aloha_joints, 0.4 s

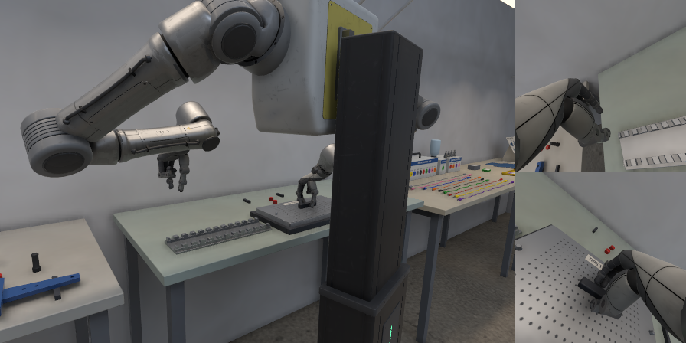R joints -31 68 -37 127 -21 -50 92, 291 -418 904, 0 -2 -100, 97 -26 1, 33, tips 15 26 134, 26 76 135, 7 76 136, -11 44 68. L joints 41 43 -80 138 9 -100 96, 452 95 1037, 0 0 -100, -100 -2 0, 20, tips 15 -26 134, 17 -76 136, 7 -47 80, -11 -43 71. Torso joints 919. Base. Camera -341 658 1261, 63 -75 -18, -77 -64 2
[0.721, 0.744, -1.402, 2.411, 0.162, -1.747, 1.676, 0.19, 0.015, -0.026, 0.134, 0.017, -0.076, 0.136, 0.007, -0.047, 0.080, -0.011, -0.043, 0.071, -0.546, 1.186, -0.644, 2.209, -0.373, -0.872, 1.613, 0.32, 0.015, 0.026, 0.134, 0.026, 0.076, 0.135, 0.007, 0.076, 0.136, -0.011, 0.044, 0.068, 0.919, 0.000, 0.000, 0.000]

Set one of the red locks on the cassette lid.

[0.721, 0.745, -1.402, 2.411, 0.162, -1.747, 1.676, 0.19, 0.014, -0.025, 0.134, 0.017, -0.076, 0.135, 0.007, -0.047, 0.080, -0.011, -0.043, 0.070, -0.554, 1.221, -0.630, 2.251, -0.352, -0.893, 1.605, 0.33, 0.014, 0.026, 0.134, 0.026, 0.076, 0.135, 0.006, 0.076, 0.136, -0.011, 0.044, 0.071, 0.919, 0.000, 0.000, 0.000]
